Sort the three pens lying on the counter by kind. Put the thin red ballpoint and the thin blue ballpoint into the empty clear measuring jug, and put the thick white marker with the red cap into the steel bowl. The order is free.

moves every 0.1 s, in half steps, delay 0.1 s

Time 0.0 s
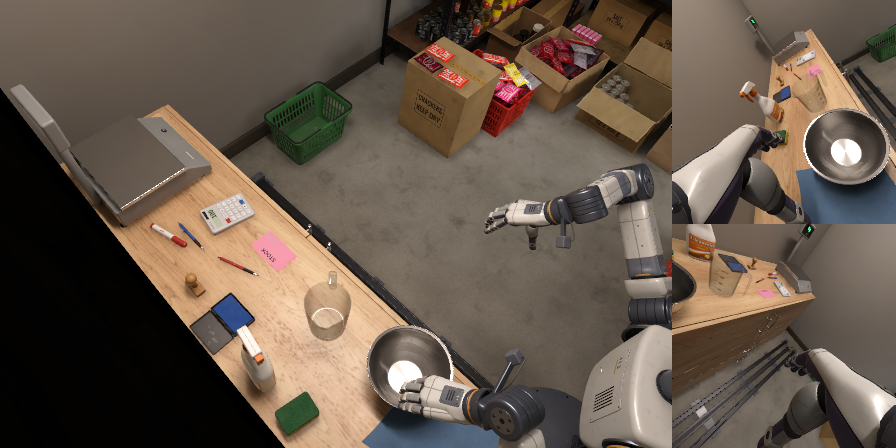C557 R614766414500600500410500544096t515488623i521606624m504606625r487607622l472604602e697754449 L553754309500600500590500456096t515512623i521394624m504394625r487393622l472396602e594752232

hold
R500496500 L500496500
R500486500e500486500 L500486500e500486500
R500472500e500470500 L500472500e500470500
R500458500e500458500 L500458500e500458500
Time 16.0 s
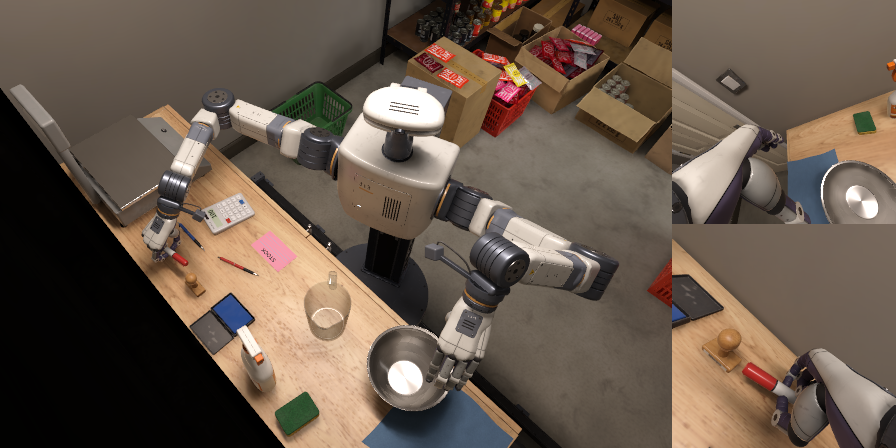C557 R384806421501600500440500420003t518533606i518559609m506544564r490541557l478541551e414763522 L552722325500600500544500590096t515512623i521394624m504394625r487393622l472396602e629720366

R504496501
R522482502500498500500
R544464505500494500500r500502499
R566446507500492500500
R583436507500492500500
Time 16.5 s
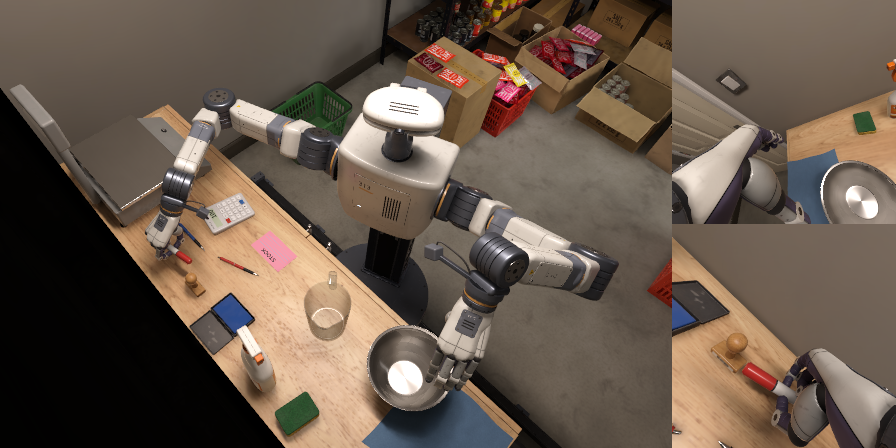C557 R388802421501600500442500419004t518533606i518559609m506545563r490542556l478542551e415763523 L552722325500600500544500590096t515512623i521394624m504394625r487393622l472396602e629720366

R593438502500490500500
R595442494501488498500
R599448485501488498500
R601456477501490498500
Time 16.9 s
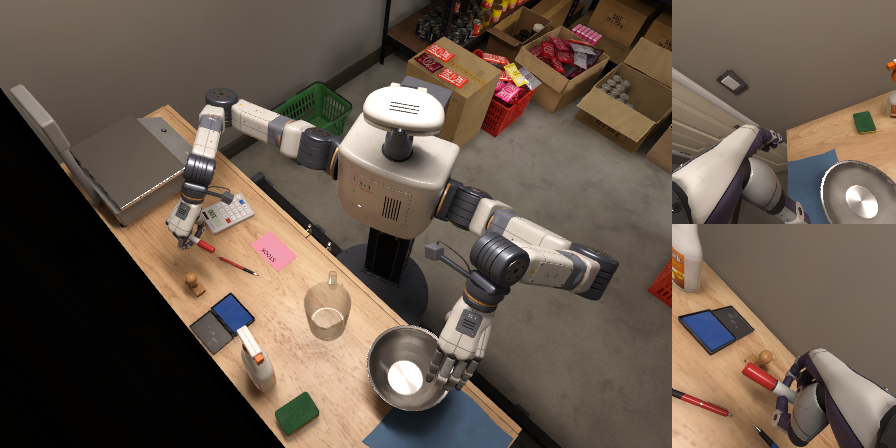C557 R407789422500600499448499415004t518533606i518559609m506545563r490543556l478542551e415763523 L552722325500600500544500590096t515512623i521394624m504394625r487393622l472396602e629720366

R603466471501490498500
R604472465501490498500
R604480459501488498500
R601486452501488498500e476438411
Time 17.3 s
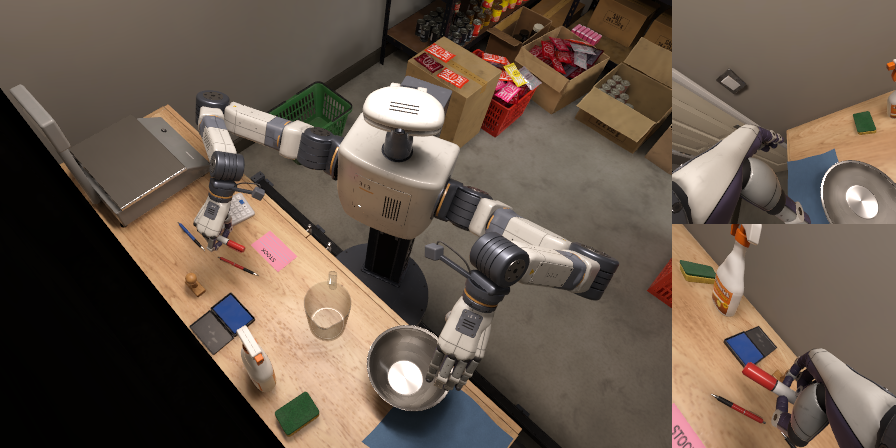C557 R429781416501600499454500411004t518533606i518559609m506545563r490543556l478542551e409756513 L552722325500600500544500590096t515512623i521394624m504394625r487393622l472396602e629720366

R602492450501490498500e483430400
R600492450500492500500e491426392
R600494450501490498500
R601492448499490498500
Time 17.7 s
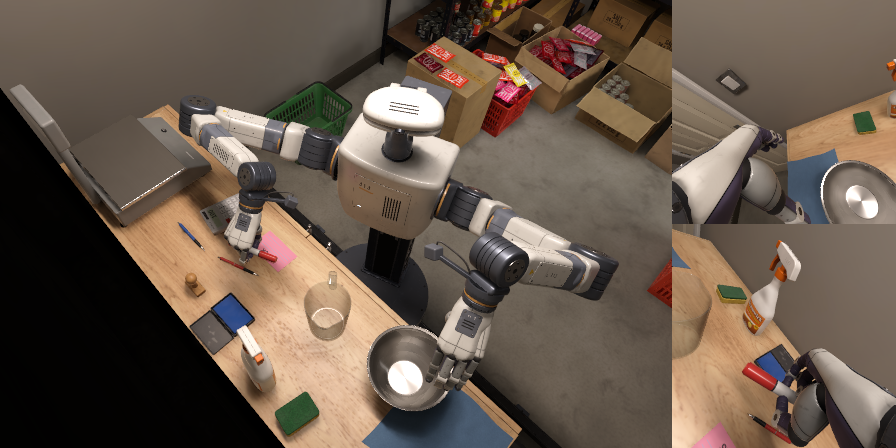C557 R450779406501600500461500408004t518533606i518559609m506545563r490543556l478542551e405742492 L552722325500600500544500590096t515512623i521394624m504394625r487393622l472396602e629720366

R600492450499490498500
R600492450500490500500e533440381
R601492448500490500500e546442382
R600494450501490498500e552454390
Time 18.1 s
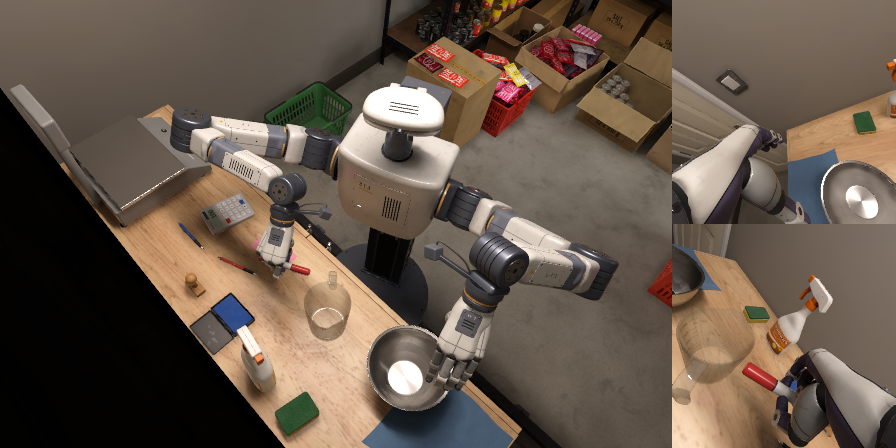C557 R472777395502600500468500405004t518533606i518559609m506545563r490543556l478542551e410729466 L552722325500600500544500590096t515512623i521394624m504394625r487393622l472396602e629720366

R600492450499490498500e558462397
R600492450499490498500e565468401
R598492449498490499500e569472409
R600494450498490499500e575478412
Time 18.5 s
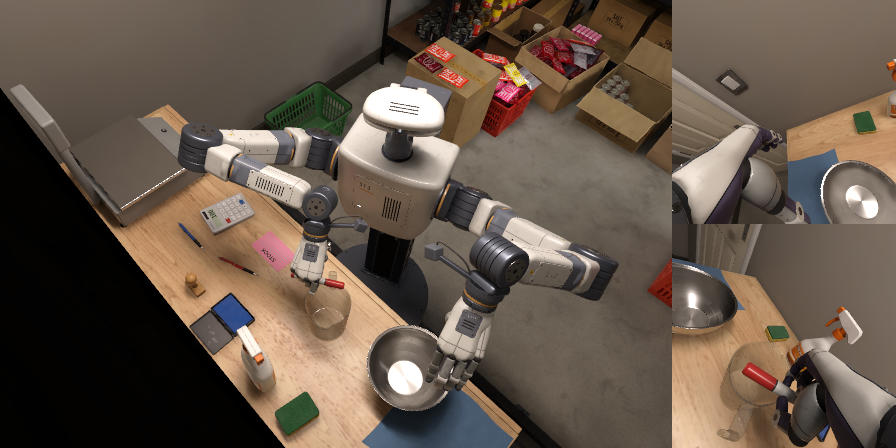C557 R493776384502600500475501403004t518533606i518559609m506545563r490543556l478542551e422720443 L552722325500600500544500590096t515512623i521394624m504394625r487393622l472396602e629720366

R600494450499490498500e579484421
R600492450501490498500
R598494449500490500500
R597498445498490499500
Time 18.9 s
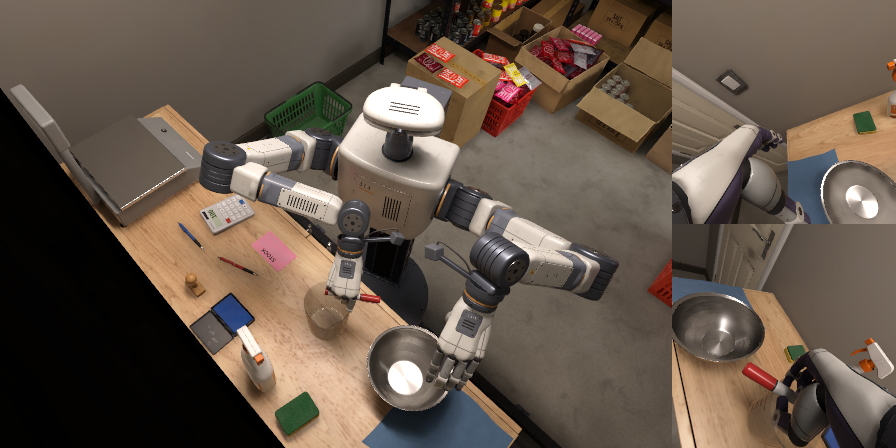C557 R514774373503600500482501402004t518533606i518559609m506545563r490543556l478542551e439716425 L552722325500600500544500590096t515512623i521394624m504394625r487393622l472396602e629720366

R592504439499490498500
R588512434499488498500
R573526426498488499500
R558540420498488499500e553560448
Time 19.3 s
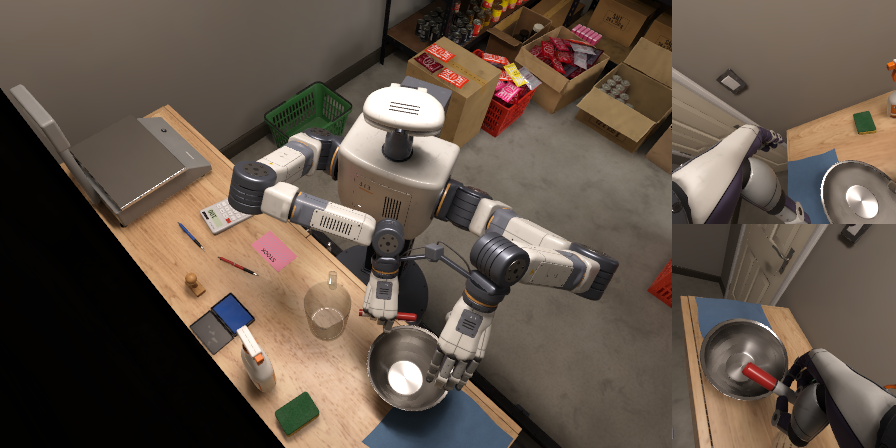C557 R535775360503600500490501401004t518533606i518559609m506545563r490543556l478542551e457718412 L552722325500600500544500590096t515512623i521394624m504394625r487393622l472396602e629720366

R538558419499490498500e535578451
R522576423499492498500e524594457
R514592440498494499500i502490494e516604463
R515600460e514606471
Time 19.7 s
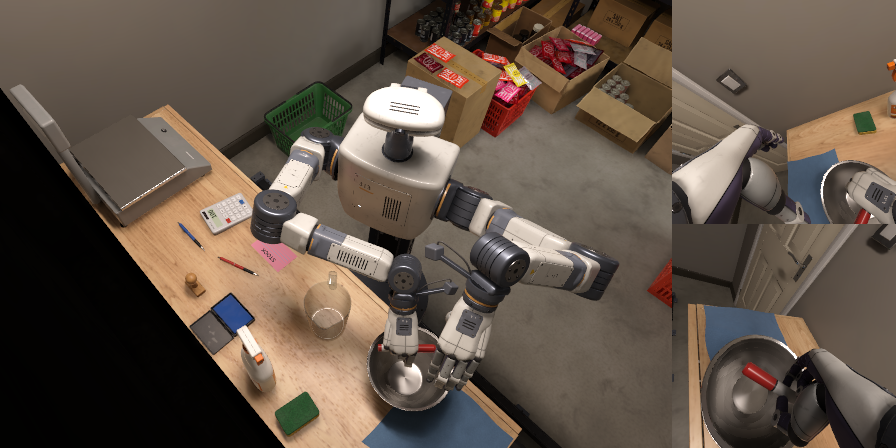C557 R544787343503600501497501400004t518533606i518559609m506545563r490543556l478542551e467732402 L552722325500600500544500590096t515512623i521394624m504394625r487393622l472396602e629720366

R514594479e511598480
R511580490e507580489
R503560497498500499500e499566496
R500542500t501505498i501492496e497552497
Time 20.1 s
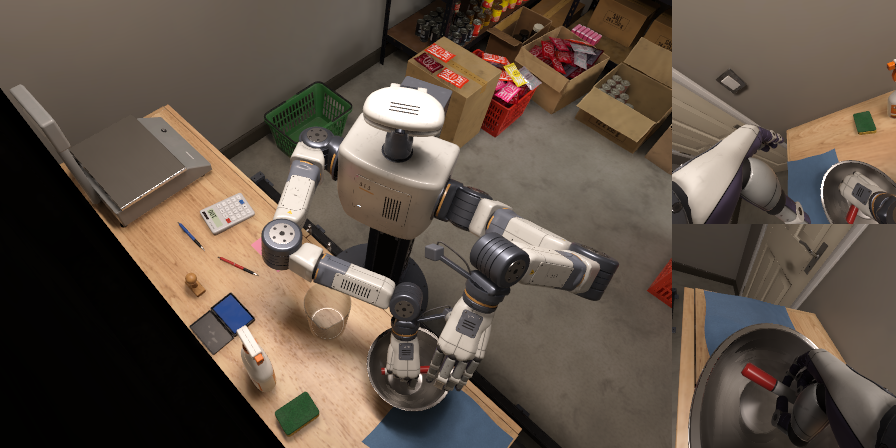C557 R548806338503600501499501400004t518533606i519559608m506545563r490543556l478542551e470753397 L552722325500600500544500590096t515512623i521394624m504394625r487393622l472396602e629720366

R498524501t500502500i500497499e496534501
Rt500499500i500501500
R500500500t500497500i500503500
Rt500495500i500505499
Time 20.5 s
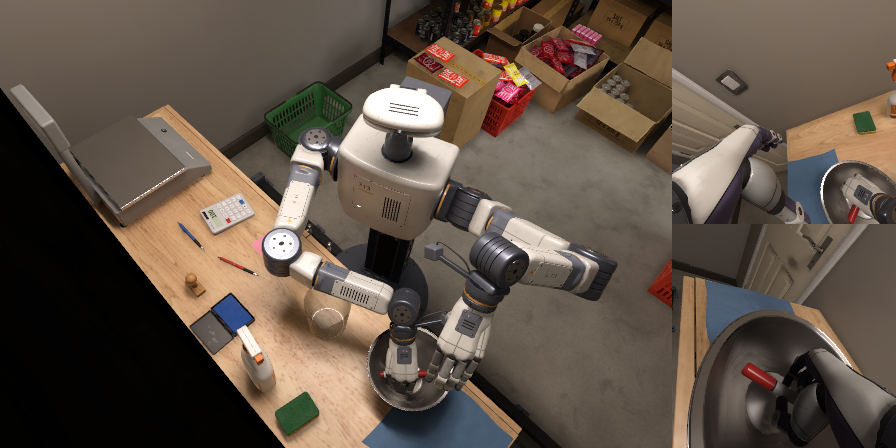C557 R547812338504600500499500400005t518532607i519560609m506545563r490543556l478542551e469760397 L552722325500600500544500590096t515512623i521394624m504394625r487393622l472396602e629720366

Rt499491501i499510499m500499505r500498504l500499504
Rt499494500i498507499m500499506r500499503l500499503
Rt499498499m500500506r500498507l501498506
Ri499500500m500500506r500499504l501499503
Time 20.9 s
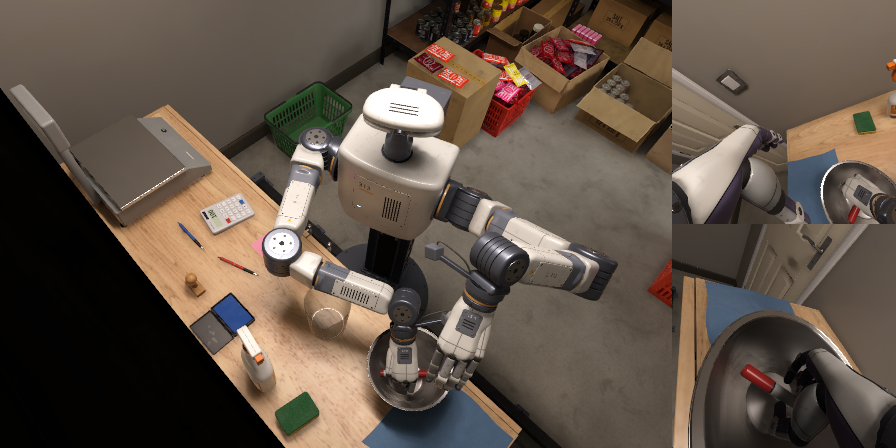C557 R548812338504600500499500400017t517524607i518569608m506544566r490542559l478541554e469760397 L552722325500600500544500590096t515512623i521394624m504394625r487393622l472396602e629720366

Rm500500506r500500504l500500503
Rr500500502l500500502
Rr500500502
Rr500500502
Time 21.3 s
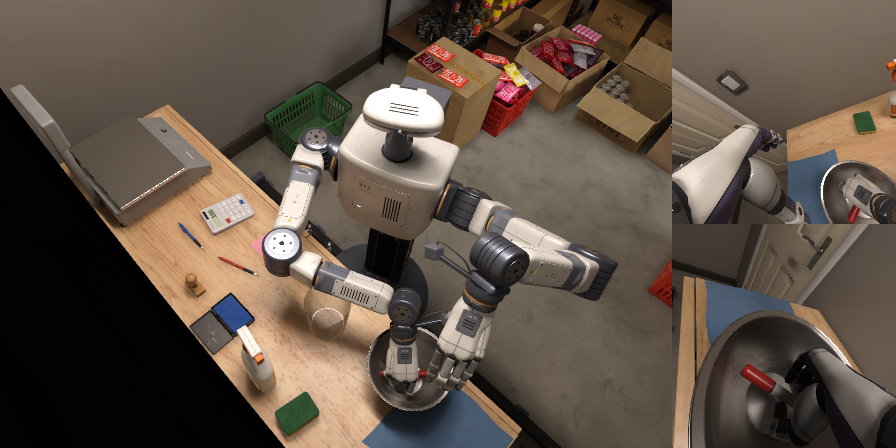C557 R548812338504600500499500400016t517525606i517569608m506544574r490541564l478540558e469760397 L552722325500600500544500590096t515512623i521394624m504394625r487393622l472396602e629720366

R500496500r500500502l501500501
R500472500r500499501
R498444499r500499501
R495418503
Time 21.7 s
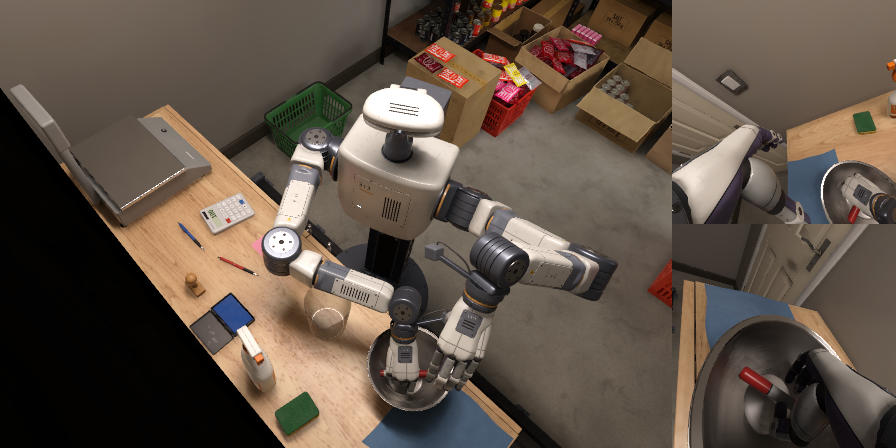C557 R548808337504600500499500400016t517525606i517569608m506544574r490541566l479539559e469759397 L552722325500600500544500590096t515512623i521394624m504394625r487393622l472396602e629720366

R488402507500502500500t500502500
R470402521500504500500t500503500i500497499r500500499e473418516
R452414535501506498500i500497500r500500501e452414527
R432436548499510498500i500497499m500500499r500500499e431440534
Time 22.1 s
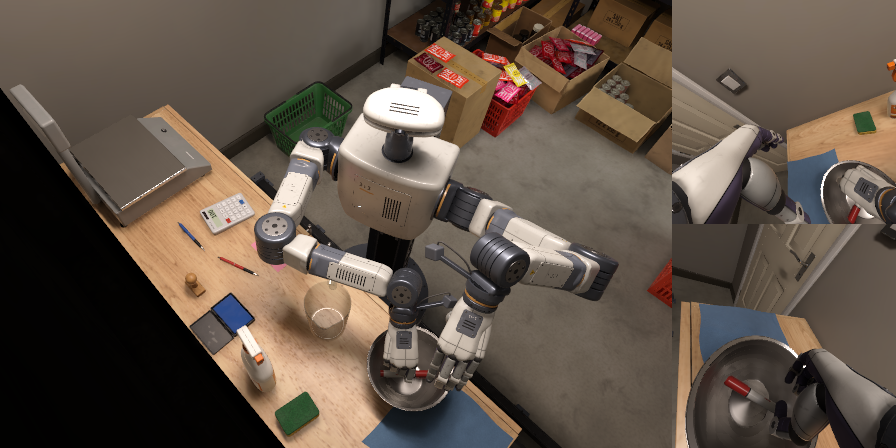C557 R543788340504600499497499400014t517527606i517567608m506544574r490540566l479539559e466746399 L552722325500600500544500590096t515512623i521394624m504394625r487393622l472396602e629720366

R419454555499512498500i500499500m499500500r500500501
R414464558501512498500t500502499i500497499r500500499
R412466560501512498500t500499500i500500501m500500501r500500501
R414468560501512498500t501499500
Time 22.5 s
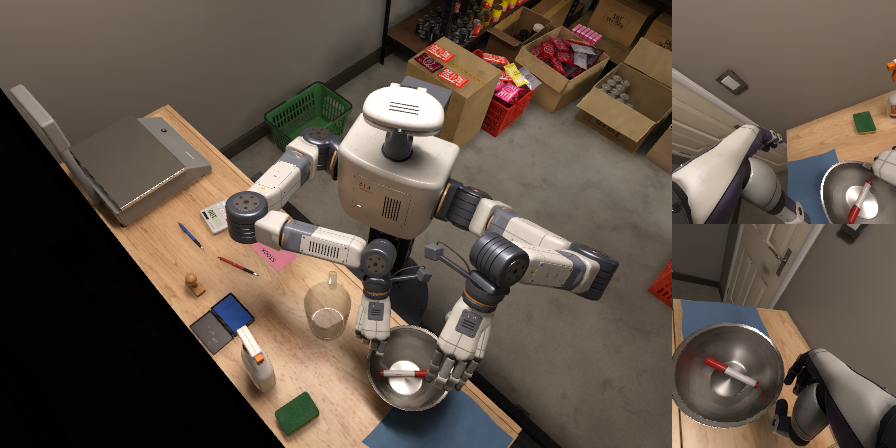C557 R526778352506600498489499401010t517529606i518565607m506544574r490540566l479539559e450737407 L552722325500600500544500590096t515512623i521394624m504394625r487393622l472396602e629720366

R414466560501512498500
R414468560501512498500
R412470560501512498500
R412472560501512498500
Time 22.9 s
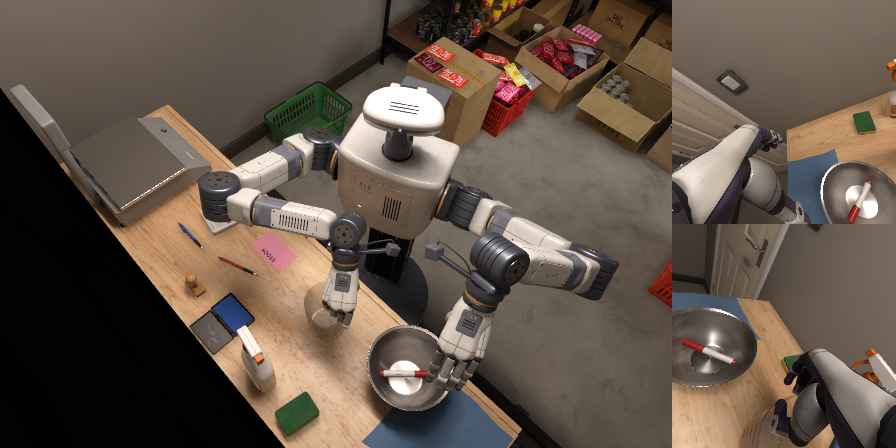C557 R508771365507600496480498402012t518528606i517566608m506544574r490540567l479540559e434734419 L552722325500600500544500590096t515512623i521394624m504394625r487393622l472396602e629720366

R411476562501512498500
R410484561501512496500
R410492561501512498500
R409500563501512498500
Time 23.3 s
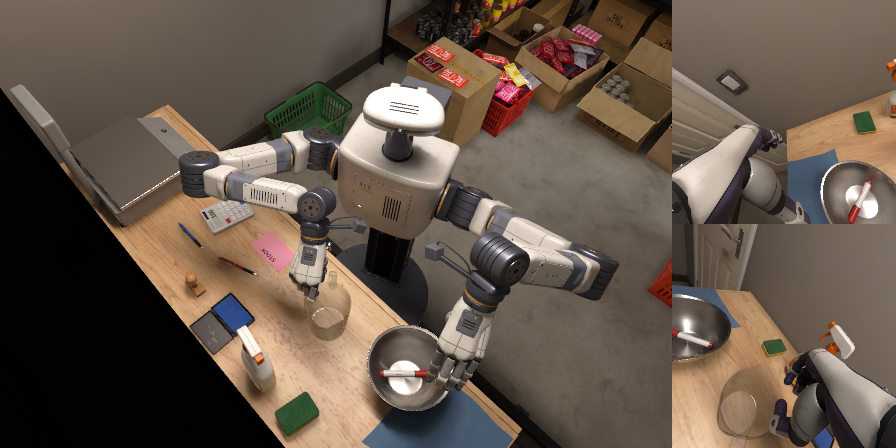C557 R489767378509599495471498404012t518528606i517566608m506544574r490540567l479540559e419734437 L552722325500600500544500590096t515512623i521394624m504394625r487393622l472396602e629720366

R411506563501512498500
R411514562501512498500
R411520562501512498500
R412528560501512498500
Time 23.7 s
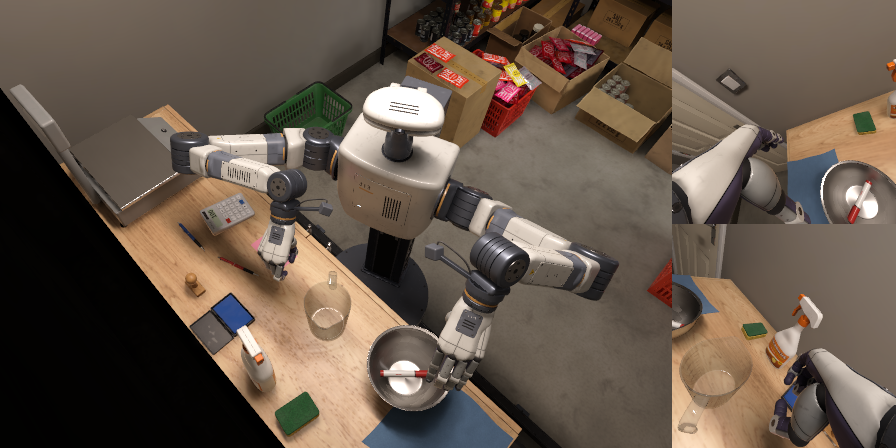C557 R470769392510599494463498407012t518528606i517566608m506544574r490540567l479540559e407741459 L552722325500600500544500590096t515512623i521394624m504394625r487393622l472396602e629720366

R414534560499512498500
R416536559499512498500
R416536559501512498500
R414538558501512498500
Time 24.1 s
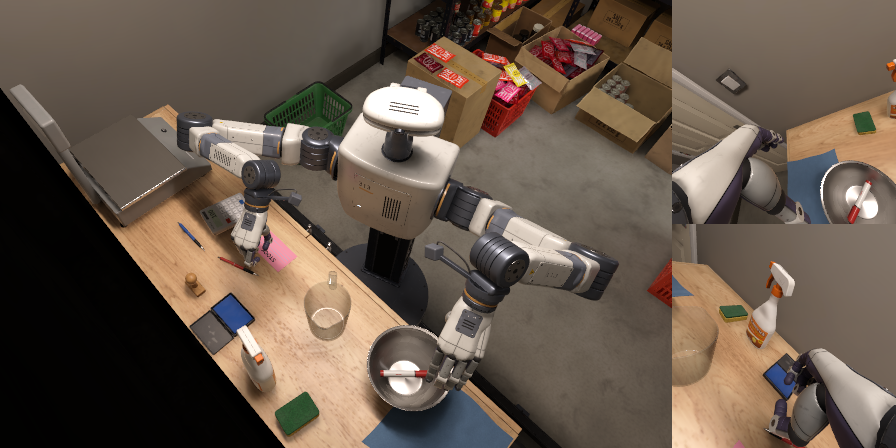C557 R452776404512599492454498411012t518528606i517566608m506544574r490540567l479540559e403751487 L552722325500600500544500590096t515512623i521394624m504394625r487393622l472396602e629720366

R414538558499512498500
R416538561499512498500
R416538561501512498500
R414538560501512498500
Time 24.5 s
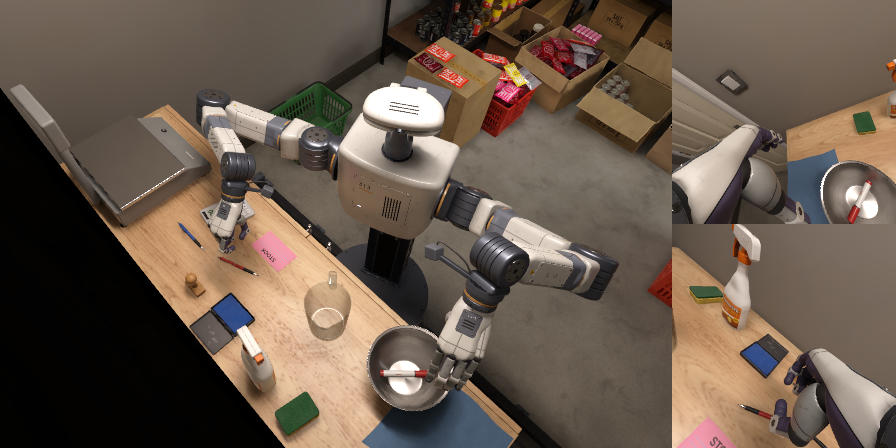C557 R434784417513599490447499415012t518528606i517566608m506544574r490540567l479540559e411757516 L552722325500600500544500590096t515512623i521394624m504394625r487393622l472396602e629720366

R414538558499512498500e559512590
R414538558498512499500e558512577
R416538559498512499500e554506564
R416538559499512498500e548500554
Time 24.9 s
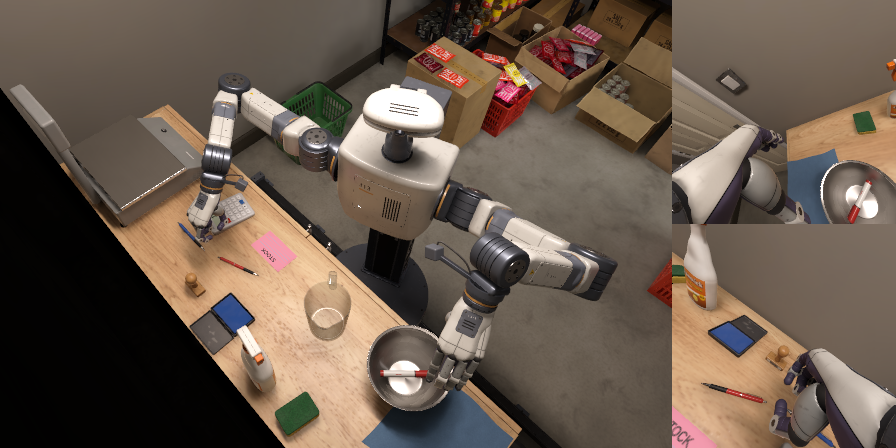C557 R416792430514598488440499420012t518528606i517566608m506544574r490540567l479540559e423759536 L552722325500600500544500590096t515512623i521394624m504394625r487393622l472396602e629721366

R416538559499512498500e543502542
R416538559501512498500e535504532 Le501502498
R414540558501512498500e529502524
R419546555498512499500e524502519
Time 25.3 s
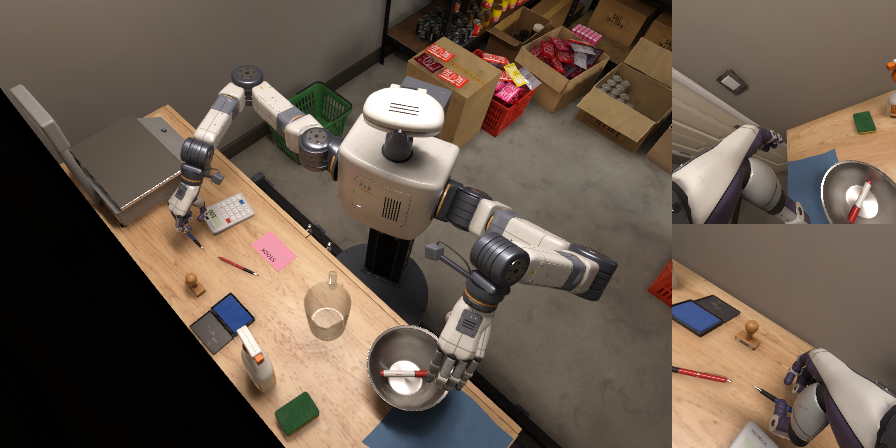C557 R400799441515598487434500425012t518528606i517566608m506544574r490540567l479540559e433760545 L552722325500600500544500590096t515512623i521394624m504394625r487393622l472396602e629721366

R426552553498510499500e517504513
R447552538500506500500
R470546521
R487530509
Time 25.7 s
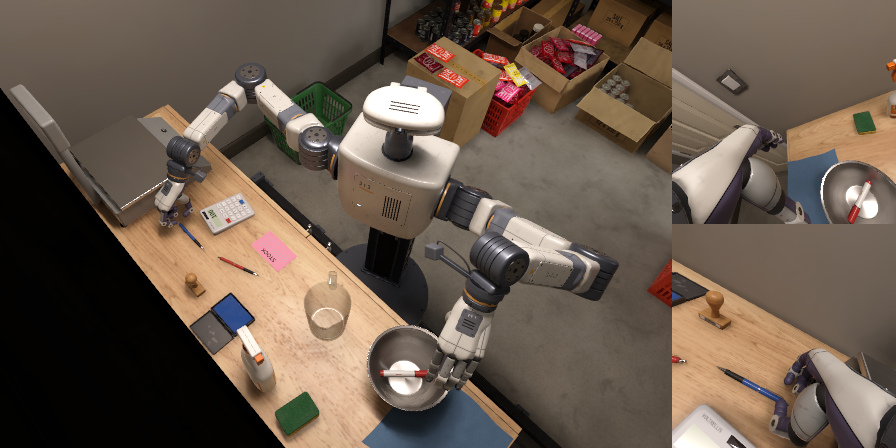C557 R385811452515598485429500430012t518528606i517566608m506544574r490540567l479540559e436760548 L552722325500600500544500590096t515512623i521394624m504394625r487393622l472396602e629720366

hold
hold
hold
hold
R502514499500502500500
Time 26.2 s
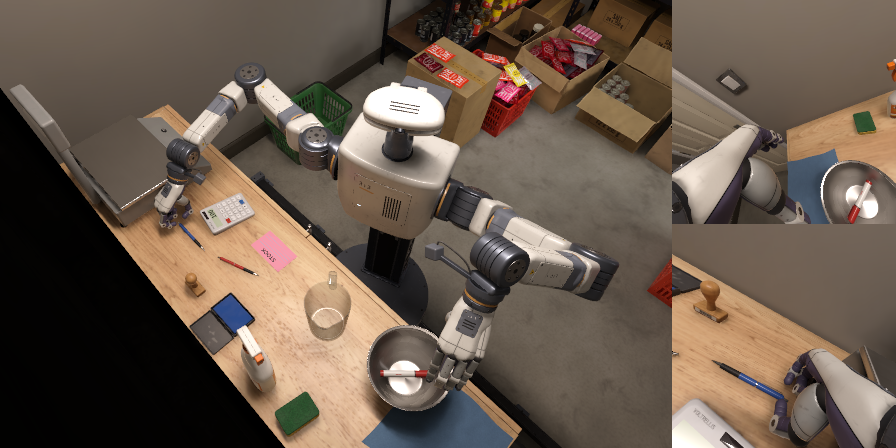C557 R384813453515598485429500430012t518528606i517566608m506544574r490540567l479540559e436760548 L552722325500600500544500590096t515512623i521394624m504394625r487393622l472396602e629720366

R503528497500504500500
R503532497
R501528498500502500500
R500516500
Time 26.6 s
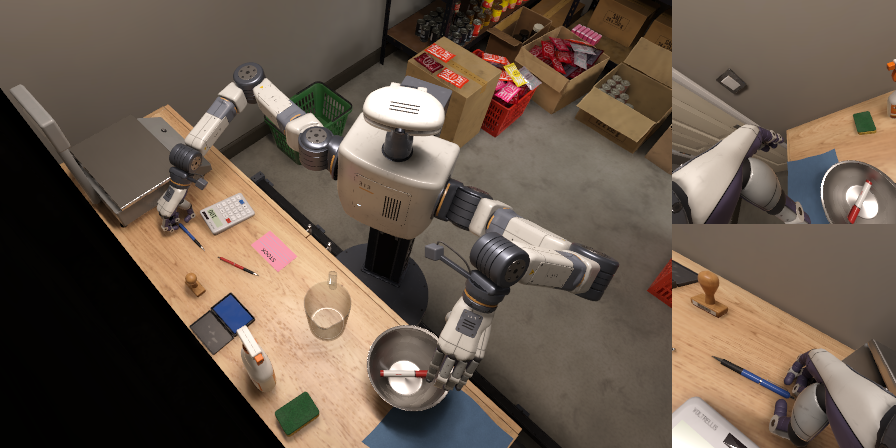C557 R384819452514598485428500431012t518528606i517566608m506544574r490540567l479540559e436759547 L552722325500600500544500590096t515512623i521394624m504394625r487393622l472396602e629720366

hold
hold
R500500500t500505500i501494499
hold
hold
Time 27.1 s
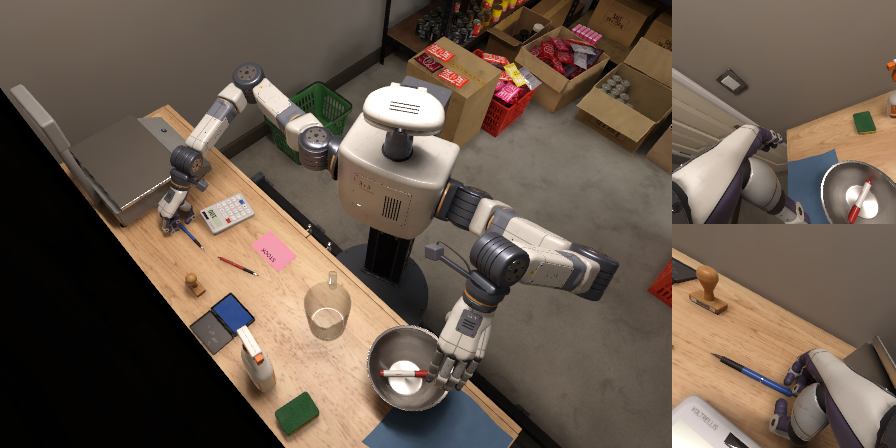C557 R384820452514598485427500431009t518530606i518563608m506544574r490540567l479540559e435759547 L552722325500600500544500590096t515512623i521394624m504394625r487393622l472396602e629720366

Ri500495500
Rt500501500
Rt500502500i500496500
Rt500503500i501495500
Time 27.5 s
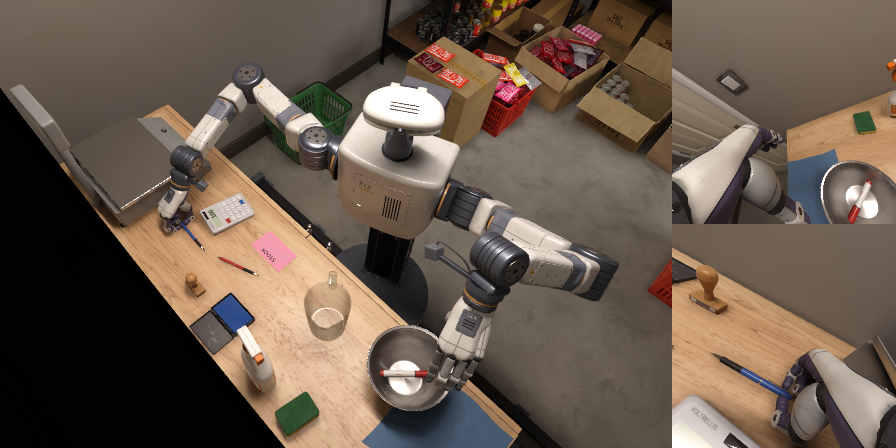C557 R384820452514598485427500431003t518533606i518558608m506544574r490540567l479540559e435759547 L552722325500600500544500590096t515512623i521394624m504394625r487393622l472396602e629720366

Rt500500499i500499500r500500499
Rt500503498i501497498m500500498r500500498l500500499
Rt501507496i501494495m500500497r500500497l500500497
R500498500t501508497i501493496m500500497r500500497
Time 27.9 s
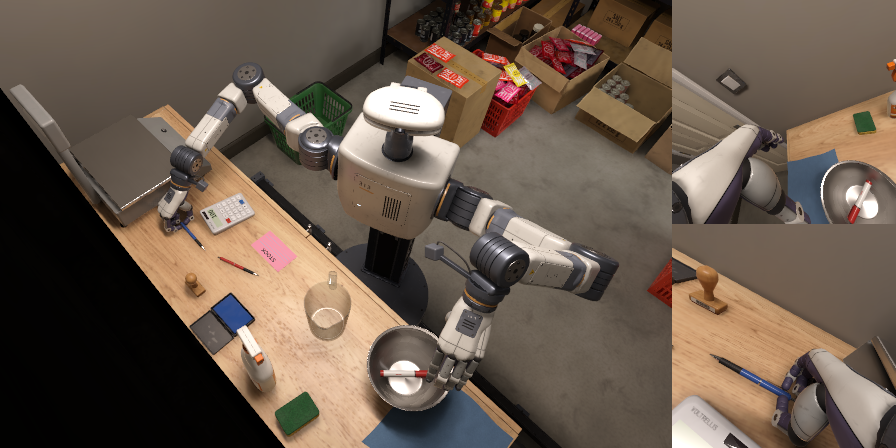C557 R384820452514598485427500431001t518534606i519556607m506544573r490540565l479540559e435759547 L552722325500600500544500590096t515512623i521394624m504394625r487393622l472396602e629720366

R500488500t501508497i501493497m500500497r500500497
R500476500m500500497r500500497l501501498e503504503
R500462500t500508497i501493497m500500497r500500497l501501498e503504503
R500452500i501492496m500500497r500500497l501501498e503502503
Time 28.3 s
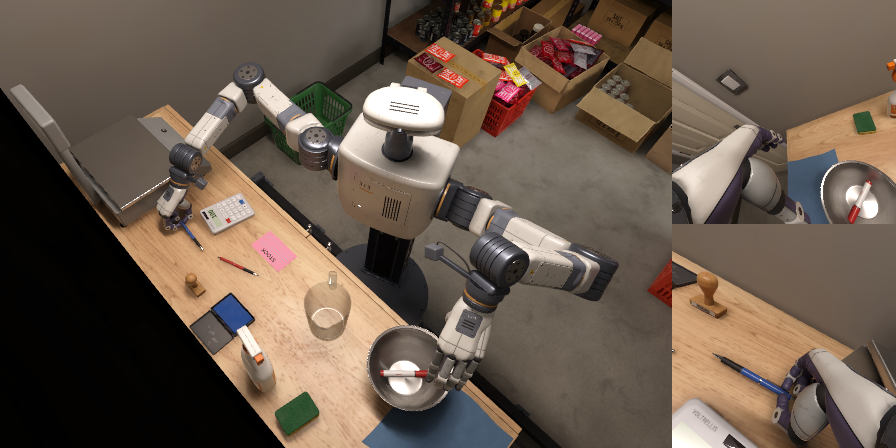C557 R384817452514598485427500431000t518535606i519555607m506544570r490540562l479540555e436759547 L552722325500600500544500590096t515512623i521394624m504394625r487393622l472396602e629720366

R500448500t500509496m500500497r500500497l500500498e503502503
R500454500
R500474500m500500497r500501497l500500498
R500492500
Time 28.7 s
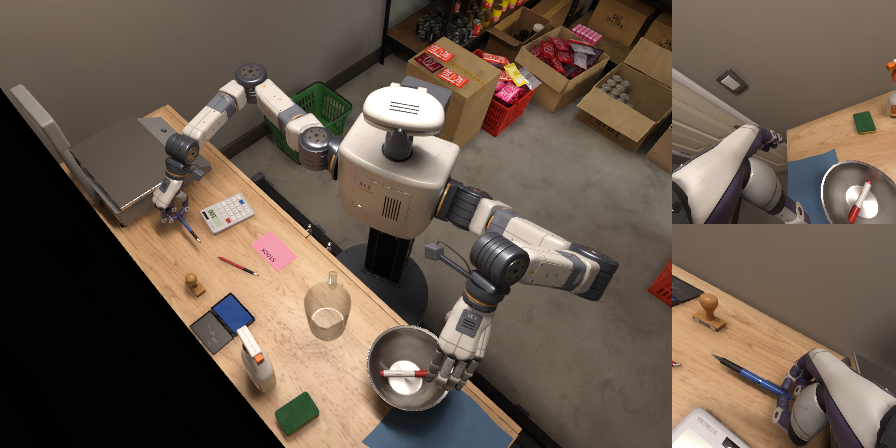C557 R384806452514598485427500431000t518535606i519555608m507544566r490540559l479540553e436760548 L552722325500600500544500590096t515512623i521394624m504394625r487393622l472396602e629720366

hold
R500500500m500501498r499501499l500501499
R503496497
R521484485503496505500t501507496i502493496r499502499
R541468471507490512500
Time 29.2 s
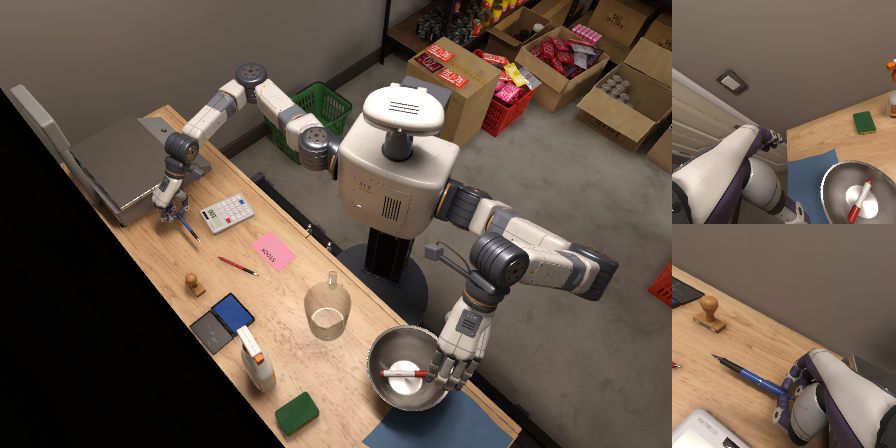C557 R384806452514598485427500431000t518535606i519555608m507545563r490541556l478541551e436760548 L552722325500600500544500590096t515512623i521394624m504394625r487393622l472396602e629720366

R561450456509486519500i501494497e486496490
R576438448513484522500e472498480
R581434445512484524500e461498467
R581436445512484524500t500506497e448498453
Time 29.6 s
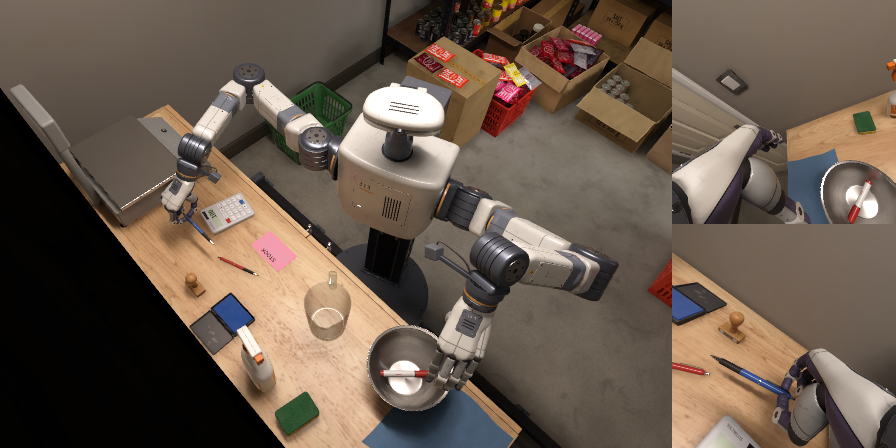C557 R396796444503600492434496425000t518535606i519555608m507545563r490543556l478542551e433759545 L552722325500600500544500590096t515512623i521394624m504394625r487393622l472396602e629720366

R581436443512482524500
R579436444512482524500
R579438444512484524500
R581438445512484524500
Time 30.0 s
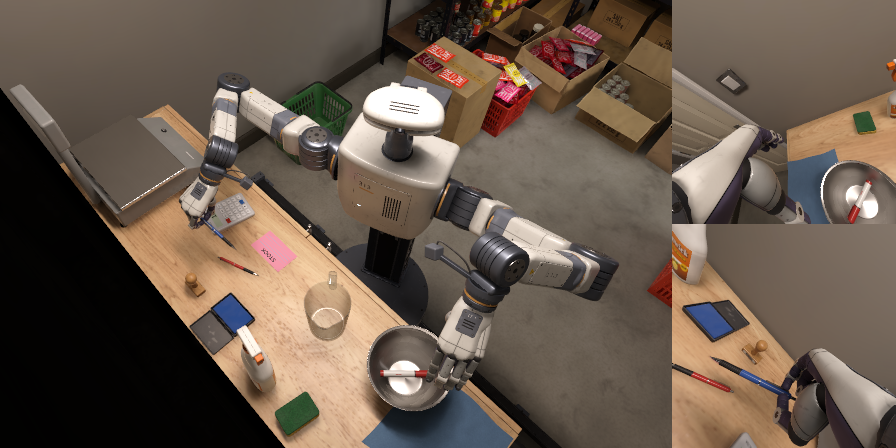C557 R412782432485599501445492417000t518535606i519555608m507545563r490543556l478542551e421758532 L552722325500600500544500590096t515512623i521394624m504394625r487393622l472396602e629720366

R581438443513482522500
R581438443515482522500
R583440443514482524500e462458312
R583444443514484524500e489430328
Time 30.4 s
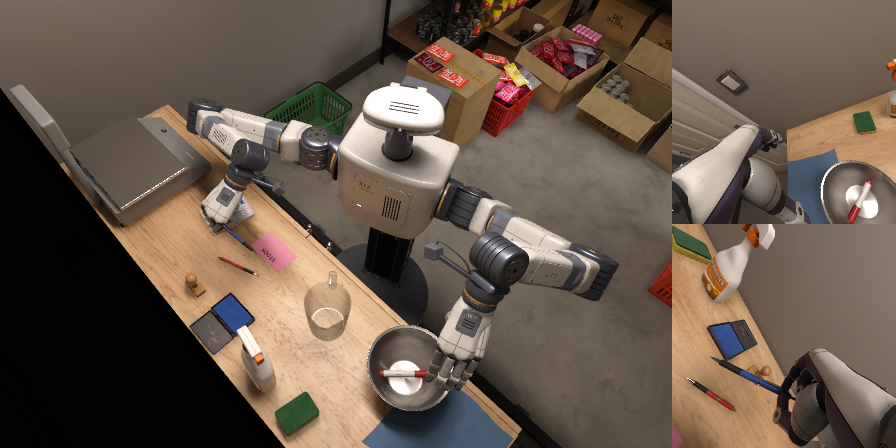C557 R429769420467594506457491410000t518535606i519555608m507545563r490543556l478542551e405754500 L552722325500600500544500590096t515512623i521394624m504394625r487393622l472396602e629720366

R588448440514484524500e515400347
R590452439514482526500e538380371
R590462439514482526500e558378391
R593468438512482524500e575380402
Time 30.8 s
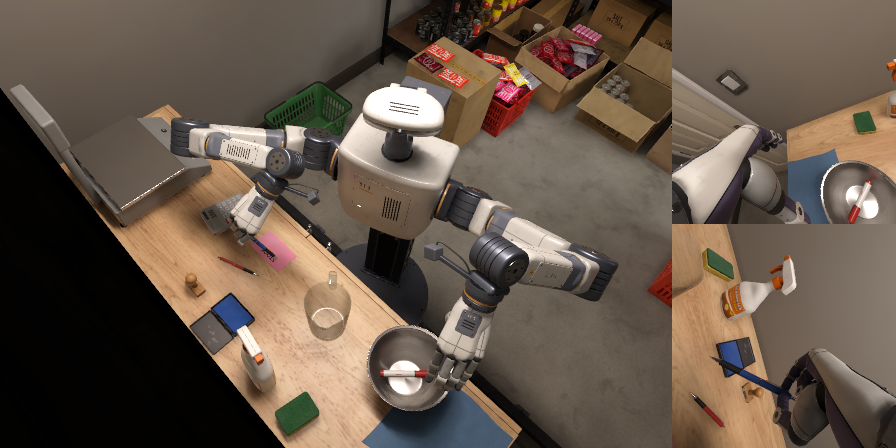C557 R446757408449586510470494405000t518536606i519555608m507545563r490543556l478542551e407734467 L552722325500600500544500590096t515512623i521394624m504394625r487393622l472396602e629720366

R595474438512482524500e590384416
R597480437512482524500e605388430
R595486436512482524500e618396444
R595490436512482524500e628406453
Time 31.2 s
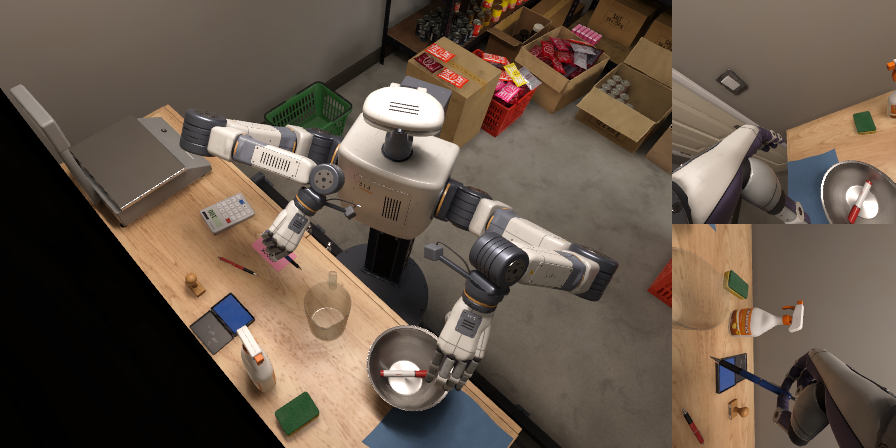C557 R463751396435575511482498402000t518536606i519555608m507545563r490543556l478542551e426709448 L552722325500600500544500590096t515512623i521394624m504394625r487393622l472396602e629720366

R595502438511482521500e633424456
R592512439509484519500e621456447
R576516448508486517500e593486446
R556518461505490512500
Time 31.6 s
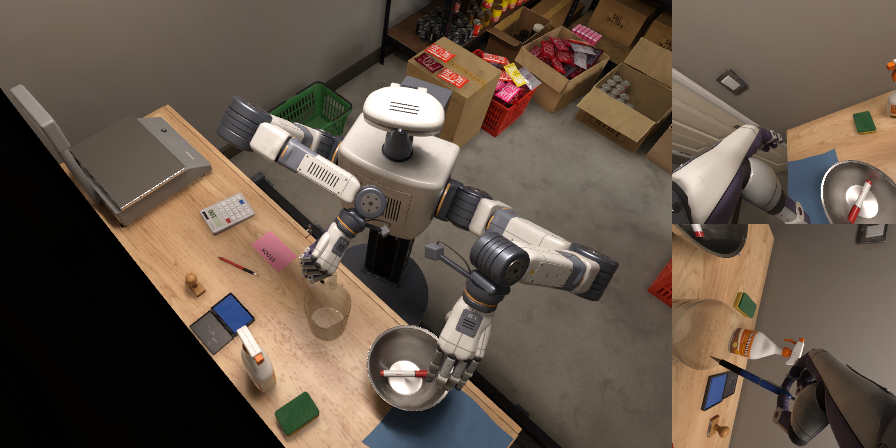C557 R485750381421560508494506400000t518536606i519555608m507545563r490543556l478542551e454693437 L552722325500600500544500590096t515512623i521394624m504394625r487393622l472396602e629720366

R528512480503494505500
hold
hold
hold
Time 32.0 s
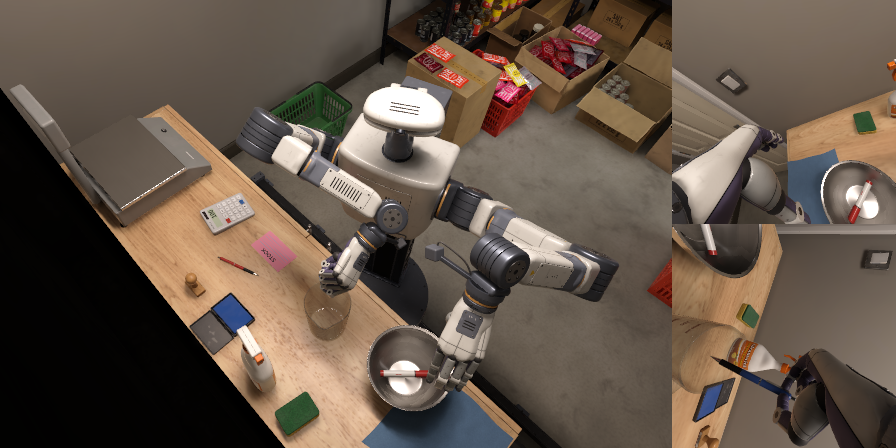C557 R492752376417555506498509400000t518536606i519555608m507545563r490543556l478542551e463694431 L552722325500600500544500590096t515512623i521394624m504394625r487393622l472396602e629720366

R500528500
R501560498
R500590500500498500500
R500604500
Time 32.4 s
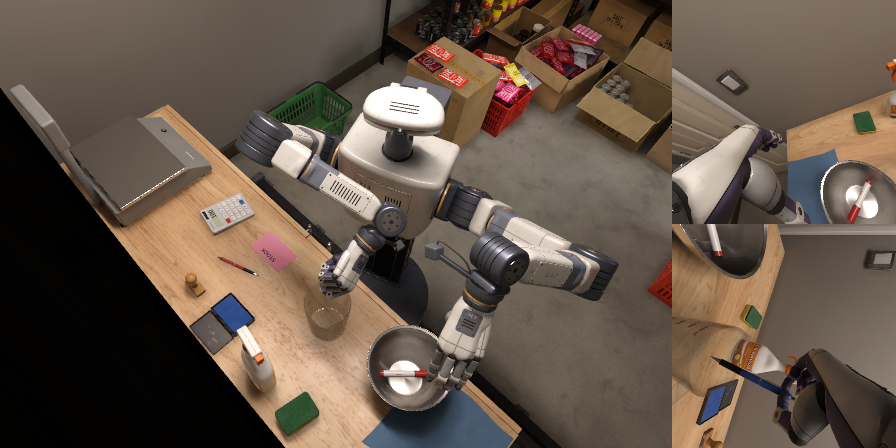C557 R492758376417556506499509400000t518536606i519555608m507545563r490543556l478542551e463696429 L552722325500600500544500590096t515512623i521394624m504394625r487393622l472396602e629720366

R500600500
R500588500e506548452
R500568500e493556455
R499550502t501504498i501496498e485554463
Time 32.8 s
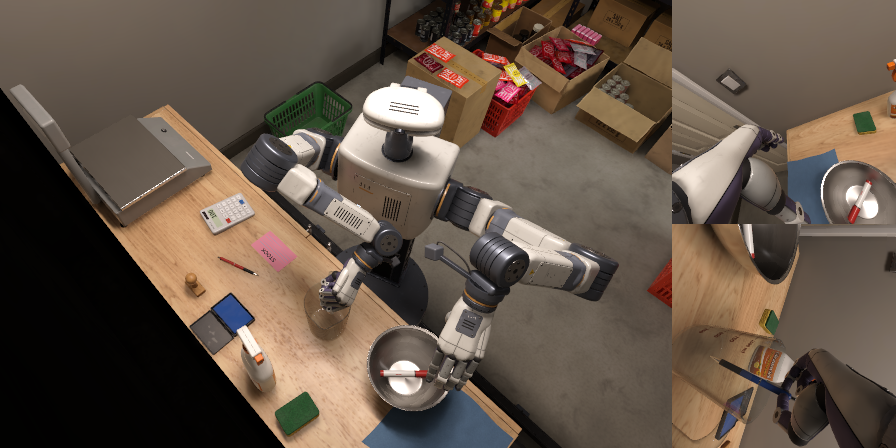C557 R492779376417555505499509400000t518536606i519555608m507545563r490543556l478542551e465704419 L552722325500600500544500590096t515512623i521394624m504394625r487393622l472396602e629720366

R499526502t500502499i500499499e489534479
R500510500t500499500i500501500
Rt500496501i500503500
Rt500494501i499505500
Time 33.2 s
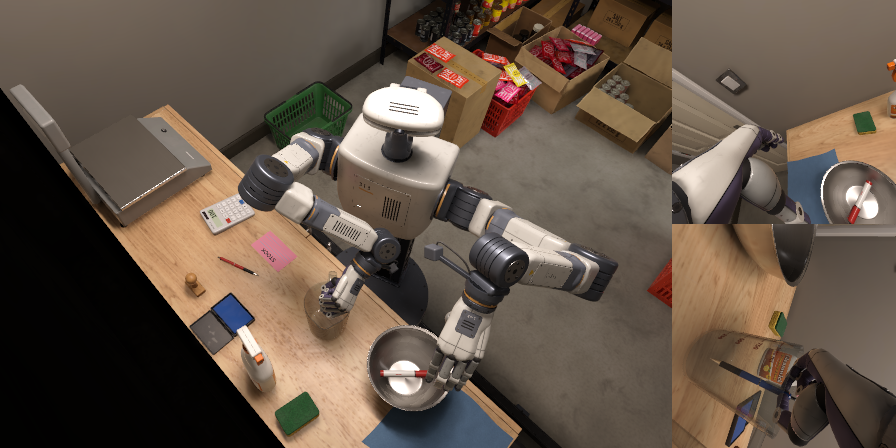C557 R492786376417556505500509400000t518535606i519556608m507545563r490543556l478542551e463712413 L552722325500600500544500590096t515512623i521394624m504394625r487393622l472396602e629720366

Ri499508500m500499505r500500503l500499501
Rt500498500i499506500m500499506r500499504l501498505
Rm500500506r500498507l500499504
Rm500500506r500499504l500499503
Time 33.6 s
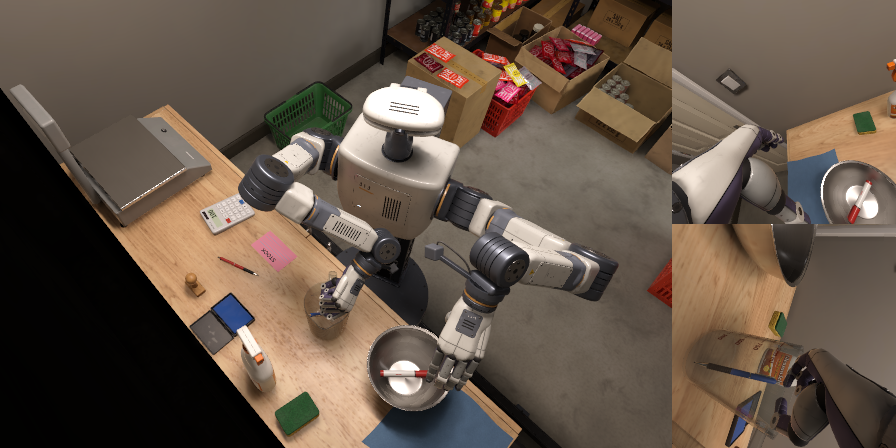C557 R492786376417556505500509400008t518530607i518563608m507544567r490542558l478540553e463712413 L552722325500600500544500590096t515512623i521394624m504394625r487393622l472396602e629720366

Rm500500505r500501503l500500502
Rm500499504r500500502
Rm500500502r500500502l501500502
hold
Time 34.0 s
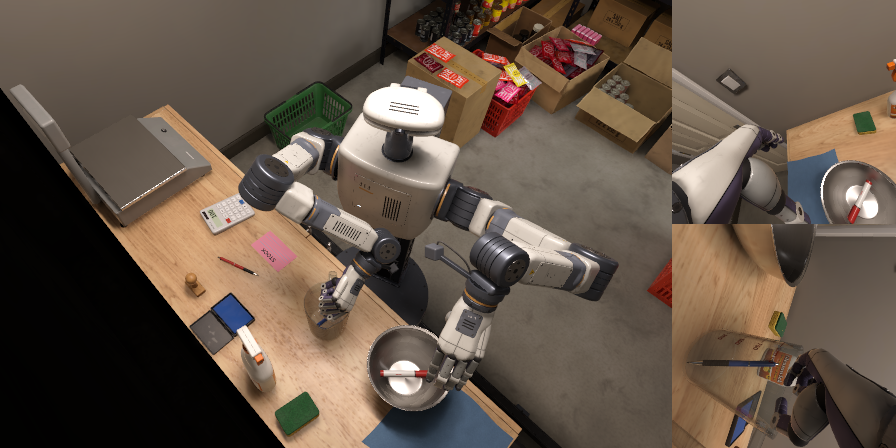C557 R492786376417556505500509400008t518530607i518564608m507543573r490541564l478540557e463712413 L552722325500600500544500590096t515512623i521394624m504394625r487393622l472396602e629720366

R500494500r500500502l500500502
R500472500
R497450503499502496500r500499501l500500501
R482444512496506484500
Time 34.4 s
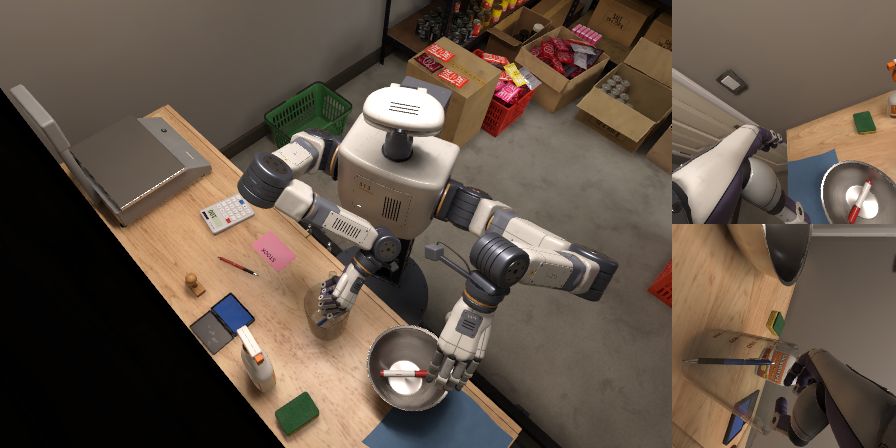C557 R492782376417556505500509400008t518530607i518564608m507544574r490541566l478540559e463711414 L552722325500600500544500590096t515512623i521394624m504394625r487393622l472396602e629720366

R466454520493508473500t500498500i500502500
R457474524490510466500l501499501
R454492527491512464500
R456502528491514464500
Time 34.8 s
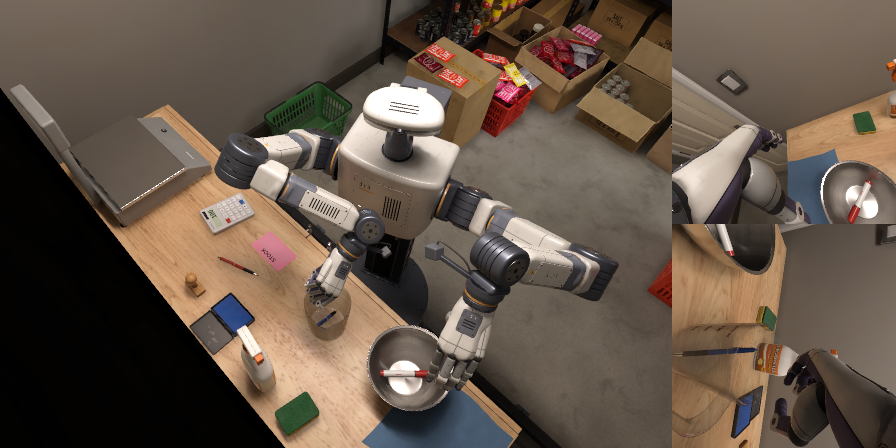C557 R485774380430572506494503400011t518529607i518565608m507544574r490540566l478539559e449707424 L552722325500600500544500590096t515512623i521394624m504394625r487393622l472396602e629720366

R456504526490512466500
R456504526490512466500
R454504527491512464500
R449508530489512464500
